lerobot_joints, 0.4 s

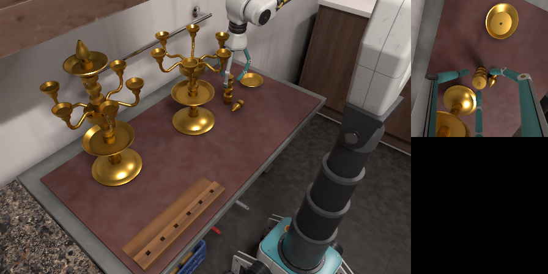R joints 80 35 -102 117 69 -79 -93, 509 -65 124, 9 -1 -100, -100 3 -9, 63, tips 0 -36 200, 31 18 200, -38 19 201. Torso joints 534. Base. Camera -116 705 791, 50 -51 -70, -71 -70 1
{"j1.pos": 79.9, "j2.pos": 34.7, "j3.pos": -101.7, "j4.pos": 116.6, "j5.pos": 68.9, "j6.pos": -78.7, "j7.pos": -92.7, "grip.pos": 36, "thumb_x.pos": 0.0, "thumb_y.pos": -35.9, "thumb_z.pos": 199.7, "index_x.pos": 30.6, "index_y.pos": 17.9, "index_z.pos": 200.2, "middle_x.pos": -38.1, "middle_y.pos": 19.3, "middle_z.pos": 200.9, "t1.pos": 534.0, "forward.pos": 0.0, "left.pos": 0.0, "turn_left.pos": 0.0}

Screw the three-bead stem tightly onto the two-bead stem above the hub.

{"j1.pos": 79.7, "j2.pos": 33.3, "j3.pos": -100.5, "j4.pos": 112.3, "j5.pos": 75.0, "j6.pos": -78.7, "j7.pos": -96.9, "grip.pos": 34, "thumb_x.pos": 0.0, "thumb_y.pos": -36.1, "thumb_z.pos": 199.7, "index_x.pos": 30.7, "index_y.pos": 18.0, "index_z.pos": 199.4, "middle_x.pos": -31.9, "middle_y.pos": 18.0, "middle_z.pos": 199.5, "t1.pos": 534.0, "forward.pos": 0.1, "left.pos": 0.1, "turn_left.pos": 0.0}
